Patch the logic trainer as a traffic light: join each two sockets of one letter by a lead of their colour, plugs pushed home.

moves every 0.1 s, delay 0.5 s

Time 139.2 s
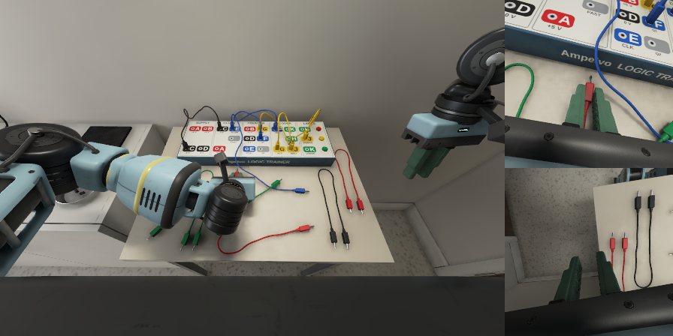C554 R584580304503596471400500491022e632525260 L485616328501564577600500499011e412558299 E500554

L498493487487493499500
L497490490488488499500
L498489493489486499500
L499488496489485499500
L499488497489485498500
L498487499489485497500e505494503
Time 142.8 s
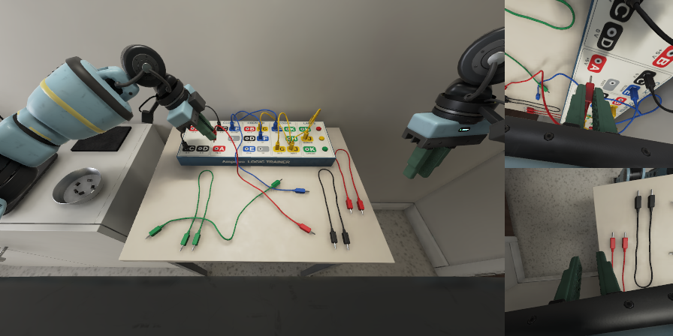C554 R584580304503596471400500491022e631525260 L469591345548588505491500600011e391558289 E500554

hold
hold
L501505500
L502509499
L502510499
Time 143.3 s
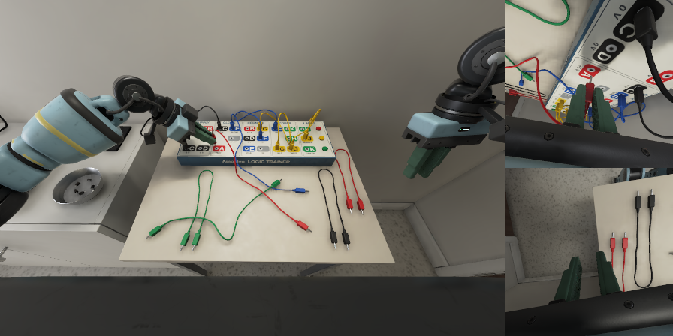C554 R584580304503596471400500491022e632525260 L468597347561578516475500597011e384566282 E500554

L501508500
L500505500
hold
hold
L501508500
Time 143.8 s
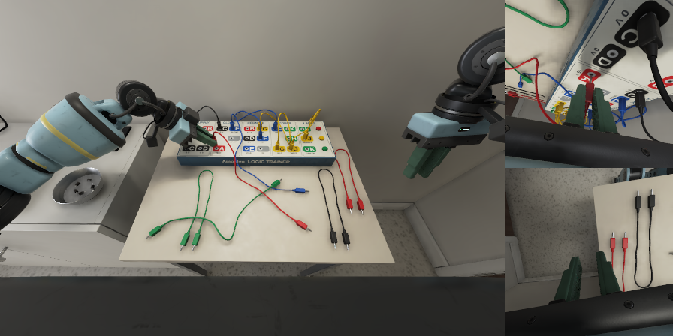C554 R584580304503596471400500491022e631525260 L469600347561578515475500597011e384567282 E500554

L501512500500500501500
L501515501
L501517501
L501517501499500502500
L501513501
L501506500
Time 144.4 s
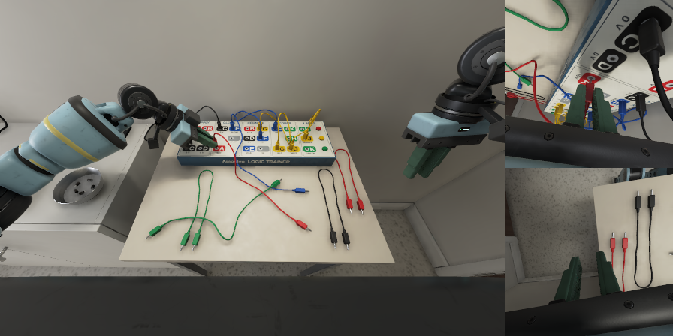C554 R584580304503596471400500491022e631525260 L469601347561578516475500597011e384568281 E500554

L500500500499500501500
L500499500
L501498500
hold
hold
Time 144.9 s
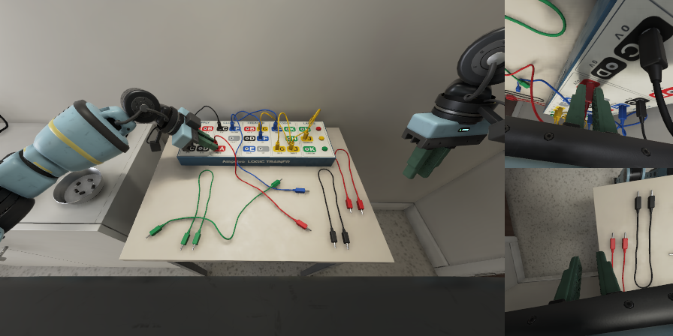C554 R584580304503596471400500491022e631525260 L469603347561578516476499597011e385569281 E500554

L500498500501500500511
hold
L500499500
hold
L499499500
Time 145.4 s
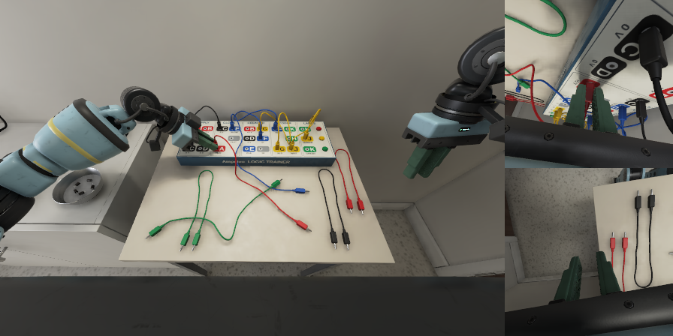C554 R584580304503596471400500491022e632525260 L469603347560578515475500597011e385568281 E500554

L494490498498502505500
L489480496498505509500e500480508
L490479495498510509500e503478510
L492484495499515508500
L495486494499518507500
L496487492499518507500
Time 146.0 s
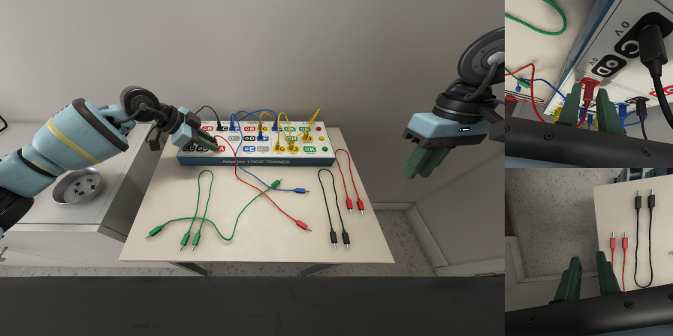C554 R584580304503596471400500491022e631525260 L469602347560578516475499597022e385568281 E500554

L497487490500518507500
L497488489501519507500
L499489488501519507500
L500491487502518507500
L501491487503518507500
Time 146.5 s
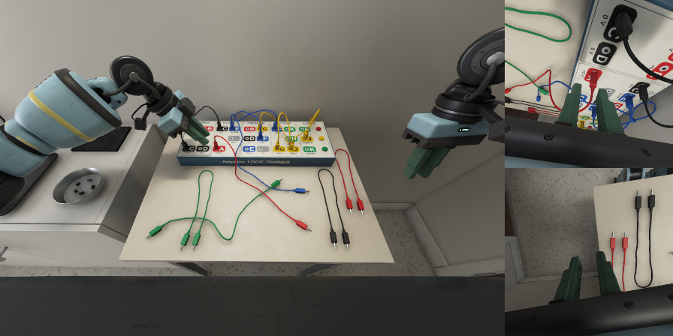C554 R584580304503596471400500491022e631525260 L464593344550587502497500600022e387559286 E500554

L502492486503518506500
L503493485503518506500
L503495485503518506500
L504495485503518506500
L505496485504518506500
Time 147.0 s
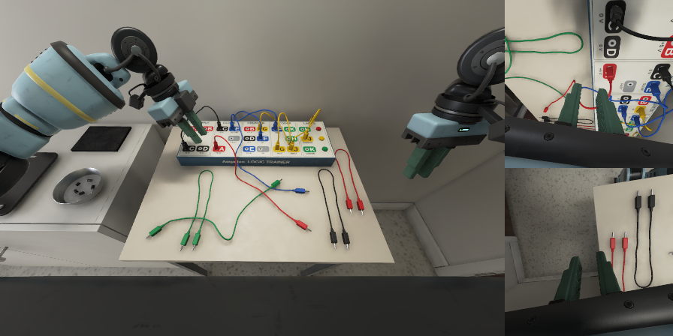C554 R584580304503596471400500491022e631525260 L463587338536592488531500595022e391553290 E500554

L506496485505518505500
L507496484505518505500e504488503
L507497485505518504500e503484503
L508498486505518504500e504487503
L509499486505518504500
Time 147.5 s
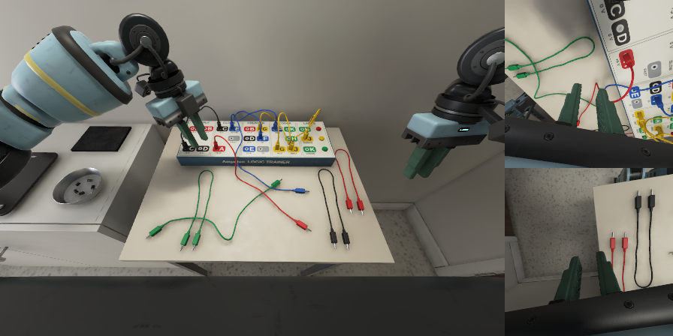C554 R584580304503596471400500491022e631525260 L464583330521597484562500579022e395549293 E500554

L510498487506518503500
L511500488506518502500e504489502
L512501488506518502500e505484502
L512501489506518502500
L513502490506518502500
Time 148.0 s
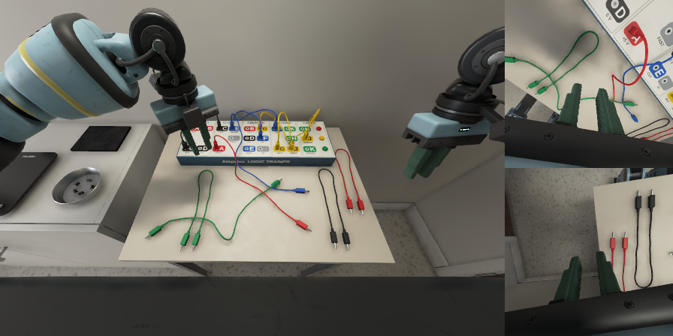C554 R584580304503596471400500491022e631525260 L468581322507599489585500553022e397543294 E500554

L513503490506518501500
L514503491507518500500
L514504492507518500500
L514504493507518500500
L514504493506518499500
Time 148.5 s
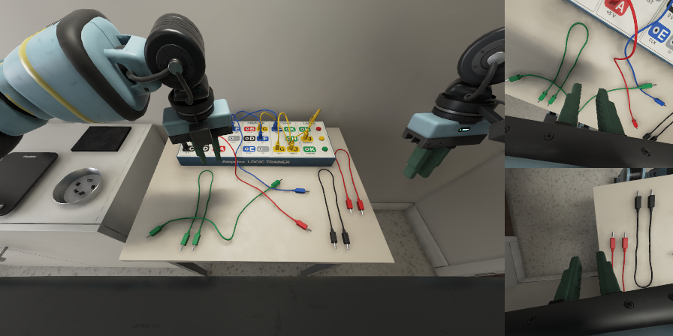C554 R584580304503596471400500491022e631525260 L474581316500600499598500521022e400538296 E500554

L514505493506518498500
L515505494506518498500
L515505495506518498500
L515505494506518497500
L514505494506518497500
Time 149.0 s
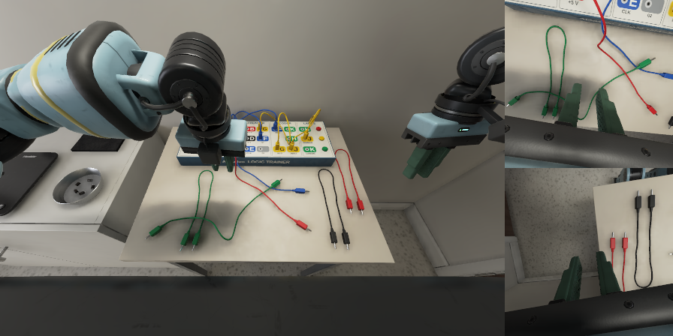C554 R584580304503596471400500491022e631525260 L482583311501599512599500487022e405538298 E500554

L514505494506518496500
L515505494506519496500e500511500
L515504494505518496500
L515504494505518495500
L515504495505518495500
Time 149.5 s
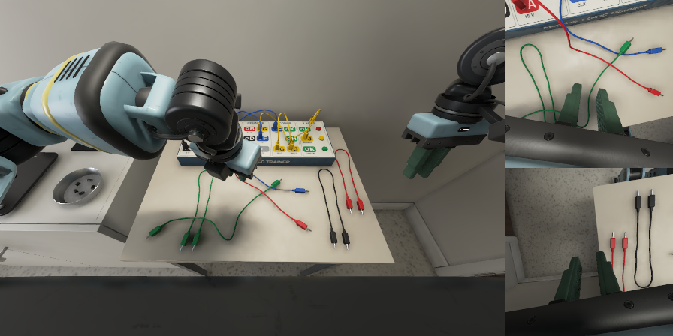C554 R584580304503596471400500491022e631525260 L490586307511597521589500454022e407541299 E500554

L514505494504518495500
L514505494503518494500
L514505495503518494500
L515505494503518494500
L515505494503518494500
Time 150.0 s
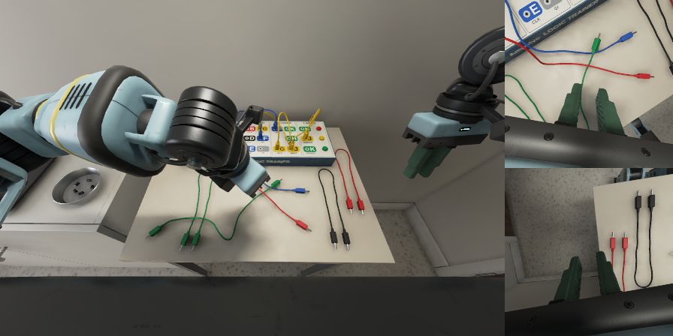C554 R584579304503596471400500491022e631525260 L498588304527593525568500426022e407545299 E500554

L514506494502518494500
L514506494501518493500e497509497
L514506494501518493500
L513507495501518493500
L513508494500519493500
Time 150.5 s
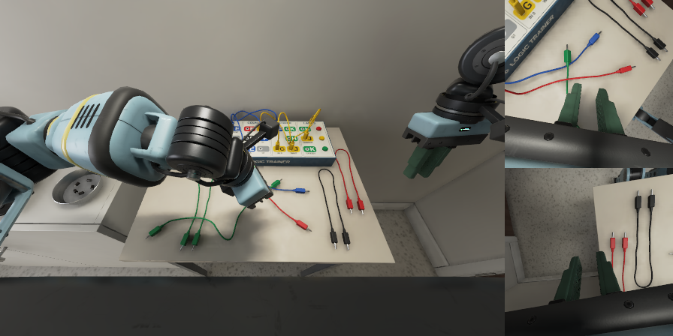C554 R584579304503596471400500491022e631525260 L506591301544588519539500408022e406551297 E500554

L513508495500519493500
L513509495500518493500
L513510495499518494500
L512511495499519494500
L510512495498519493500
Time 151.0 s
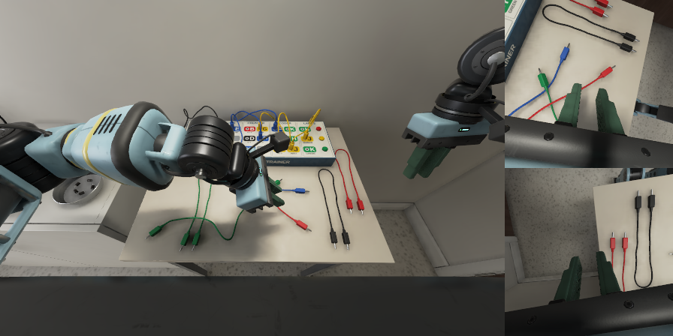C554 R584580304503596471400500491022e631525260 L513594298558581503505500400022e405557296 E500554

L508513496498518493500
L506514497498517494500
L505515497498515495500
L504515497498512496500
L502509498498507497500
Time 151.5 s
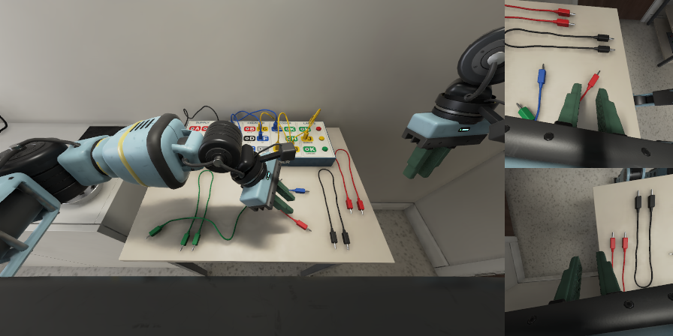C554 R584580304503596471400500491022e631525260 L520600295565574480471500404022e409565296 E500554

hold
hold
L500500500
L501502500
L508510496500501501500
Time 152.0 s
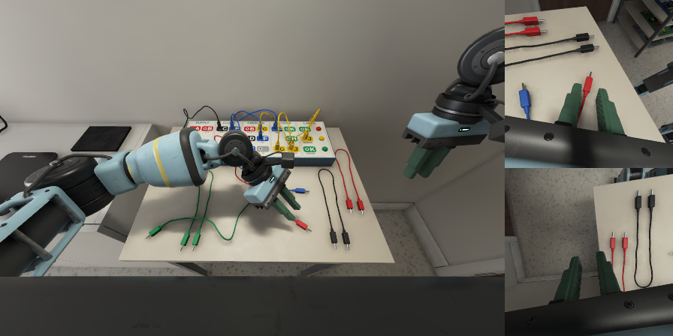C554 R584580304503596471400500491022e631525260 L524607293563565458444500417022e415574294 E500554

L514518492500503501500
L514519491
L510516492
L505509495
hold
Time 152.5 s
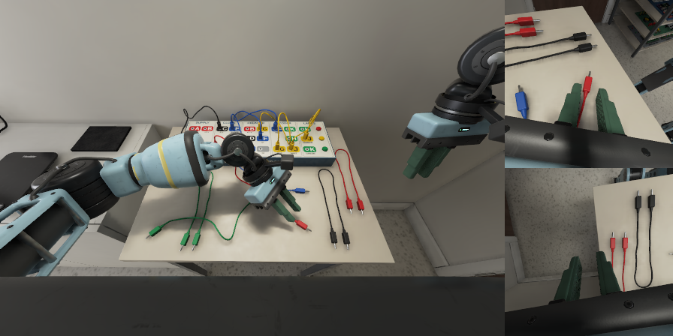C554 R584580304503596471400500491022e631525260 L524609292563564456442500418022e416575294 E500554

L501502499501500500478
hold
hold
hold
L501502501
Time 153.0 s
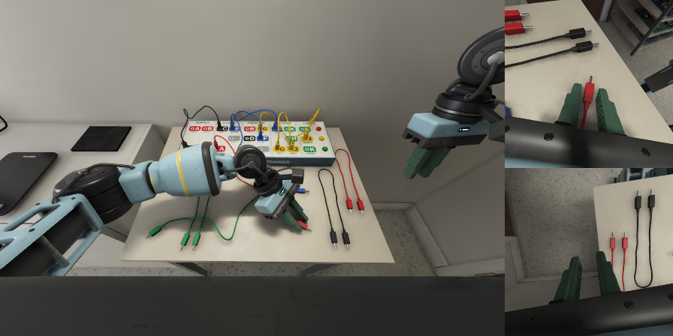C554 R584580304503596471400500491022e632525260 L529616289561564454440500420022e422579293 E500554

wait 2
L500491501502500503500
L499478502504501506500
L497463503507504508500
L493456505509506510500e510454518
L488455511509507512500
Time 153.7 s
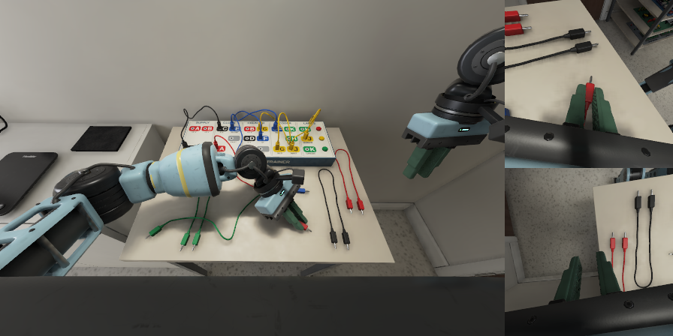C554 R584580304503596471400500491022e632525260 L530616289561565454440500420011e422579293 E500554

L481458518509507512500
L473467526510507512500
L466477532512507512500
L462486536512507511500
L461491538512508511500
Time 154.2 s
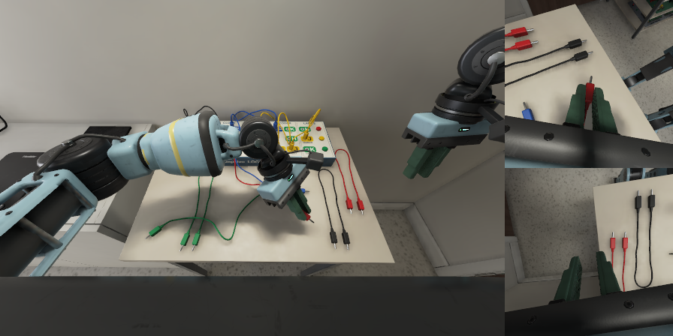C554 R584580304503596471400500491022e631525260 L527599291549577459435501424011e425565299 E500554

L460494538512508511500
L460494538513507511500
L460494538514507511500
L460494539514507510500
L461494539514507510500
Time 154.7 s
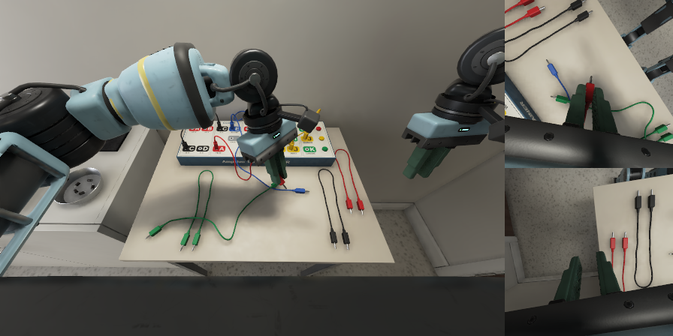C554 R584580304503596471400500491022e631525260 L510585307526593472426501433011e423545302 E500554

L461494538514507509500e485484495
L460494538515507509500
L460493538515507508500
L461494538515507508500
L461494538515507508500
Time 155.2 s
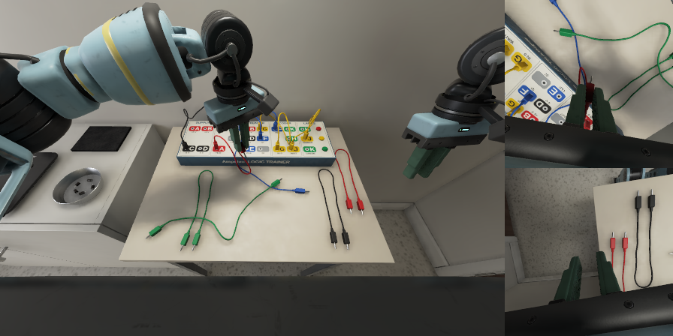C554 R584580304503596471400500491022e631525260 L489582328504600494417500444011e417536301 E500554

L460494539515508507500
L460495539516508506500
L462505536516507506500
L466516532516507506500
L476531523515506505500
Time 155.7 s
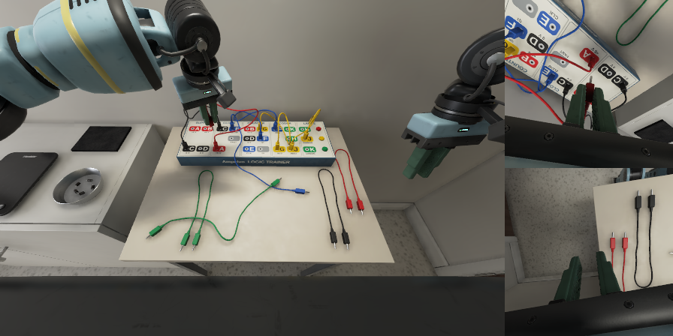C554 R584580304503596471400500491022e631525260 L467579349490597521410500456011e408530298 E500554

L487539513514506504500
L495539505511504503500
L500530501507502502500
L501516500503501501500
hold
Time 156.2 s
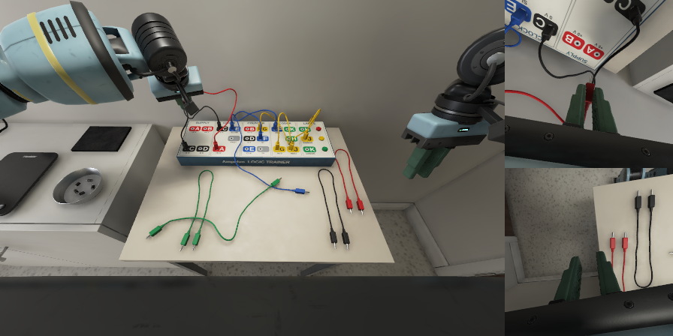C554 R584580304503596471400500491022e631525260 L447582368484585550405500469011e396532294 E500554

hold
hold
hold
hold
L500505500
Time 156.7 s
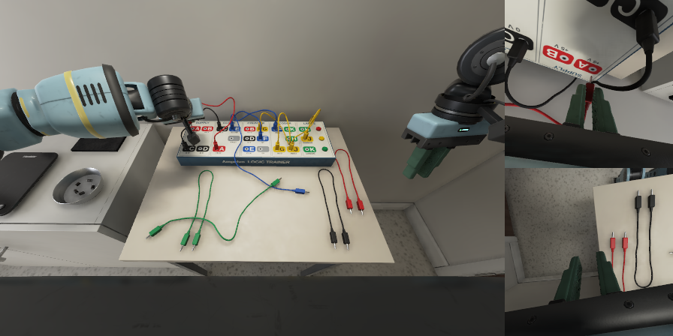C554 R584580304503596471400500491022e631525260 L445597371484576562403500475011e393541292 E500554

L500510500
L500511500
L499508500
L500505500
hold
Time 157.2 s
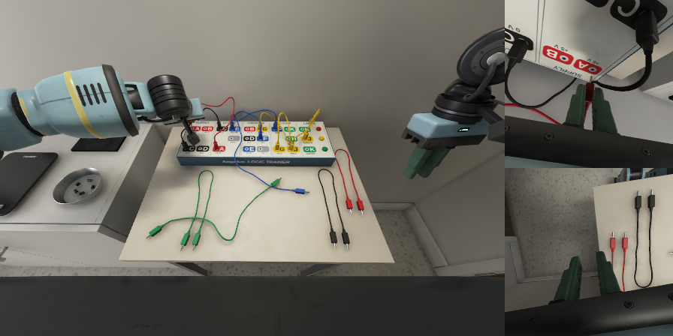C554 R584580304503596471400500491022e631525260 L445597371484577562403500475011e392541292 E500554

hold
L500498500
L500494499
L505494497
L511497495
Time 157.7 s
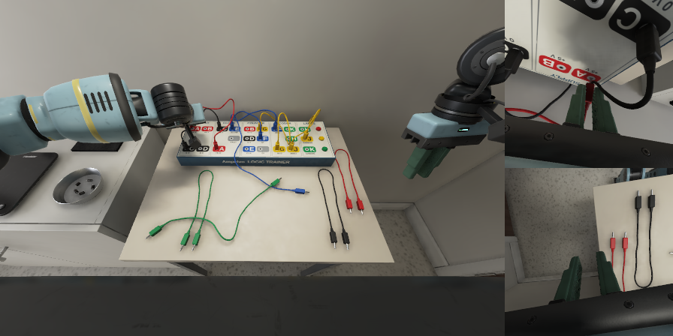C554 R584580304503596471400500491022e631525260 L445601371484576563403500475011e393543292 E500554

L514500494e507497504
L512500495e507497504
L502499499e500498500
L492498504e496499498
L486498506e493499496
L487498506e493499496
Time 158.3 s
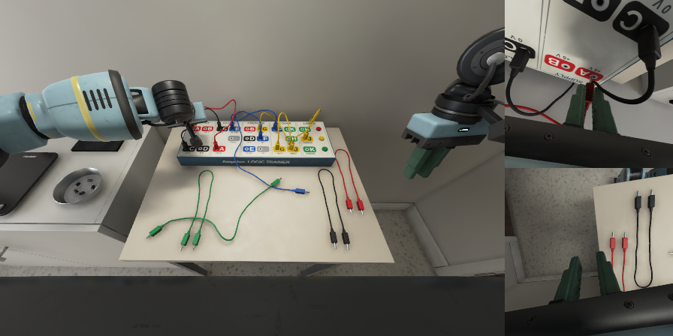C554 R584580304503596471400500491022e631525260 L447599369484577562403500475011e394542293 E500554

L493499503e495499497
hold
hold
hold
L500503501
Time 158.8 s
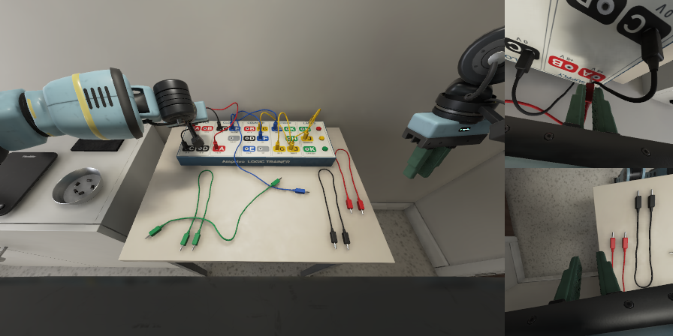C554 R584580304503596471400500491022e631525260 L447599370483577562403500475011e394541293 E500554

L500506501
L500507500
L500506500
hold
hold
L500502500
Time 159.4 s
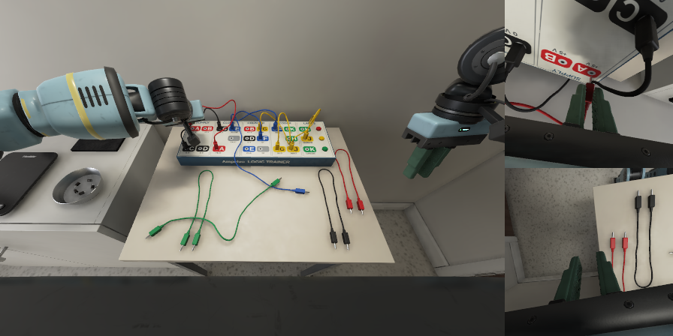C554 R584580304503596471400500491022e631525260 L445599370484577562403500475011e393541292 E500554

hold
L500501500
L501493500
L502484500
L508470498
L513465496
L518468496
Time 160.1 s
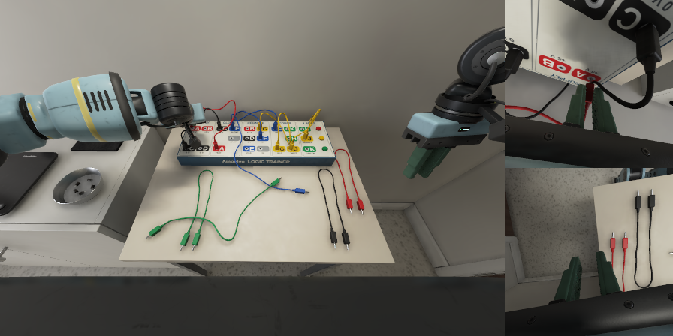C554 R584580304503596471400500491022e631525260 L445601371484576563403500475011e393542292 E500554

L519479497
L512489498
hold
hold
hold
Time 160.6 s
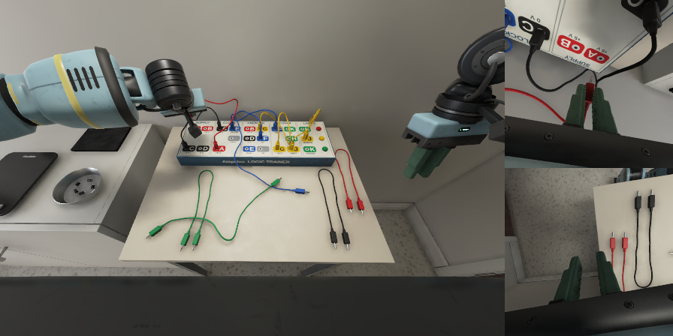C554 R584580304503596471400500491022e631525260 L449588370484576562403500475011e394537293 E500554

hold
hold
hold
hold
hold
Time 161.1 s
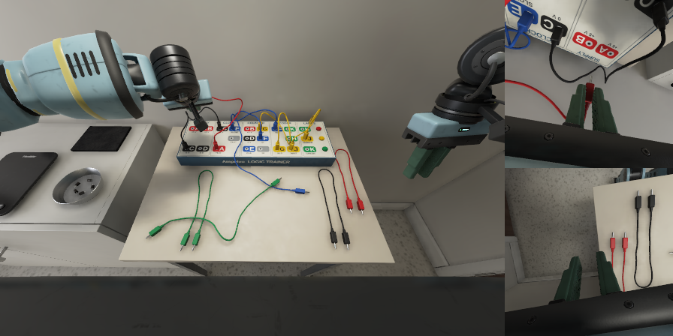C554 R584580304503596471400500491022e631525260 L453584369484577562403500475011e397534294 E500554

L501510502
L501519503
L500525502
L499526501
L498524501
L495519501
L490510501
L485503501
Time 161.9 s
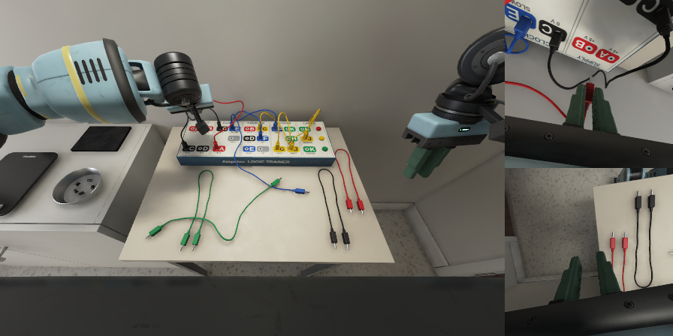C554 R584580304503596471400500491022e631525260 L453588369484577562403500475011e398536295 E500554

L483499501
L485499501
L491499501
L497500501
hold
